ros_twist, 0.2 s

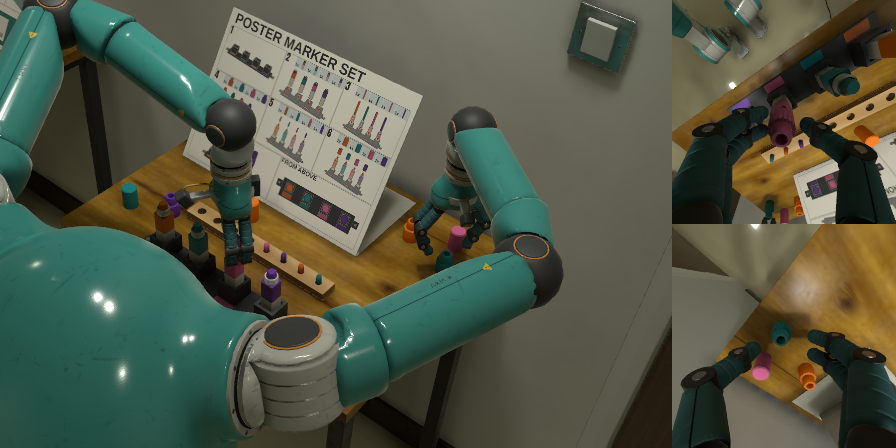R 620 -235 72, 0 1 -100, -58 82 0, 51, tips 0 -35 145, 12 34 146, -12 34 147. L 385 39 116, 1 0 -100, 71 71 1, 34, tips 0 26 145, 12 -25 146, -12 -25 147. Base. Camera -436 -502 1069, 67 30 -67, 47 -88 7

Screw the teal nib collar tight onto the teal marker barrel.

right_twist: {linear: {x: 0.000, y: 0.000, z: 0.000}, angular: {x: 0.00, y: 0.00, z: 0.00}}
right_gripper: {position: 0.052}
right_thumb: {thumb_x: 0.000, thumb_y: 0.000, thumb_z: 0.000}
right_index: {index_x: 0.000, index_y: 0.000, index_z: 0.000}
right_middle: {middle_x: 0.000, middle_y: 0.000, middle_z: 0.000}
left_twist: {linear: {x: 0.000, y: 0.000, z: 0.000}, angular: {x: 0.00, y: 0.00, z: 0.08}}
left_gripper: {position: 0.034}
left_thumb: {thumb_x: 0.000, thumb_y: 0.000, thumb_z: 0.000}
left_index: {index_x: 0.000, index_y: 0.000, index_z: 0.000}
left_middle: {middle_x: 0.000, middle_y: 0.000, middle_z: 0.000}
cmd_vel: {linear: {x: 0.000, y: 0.000}, angular: {z: 0.00}}
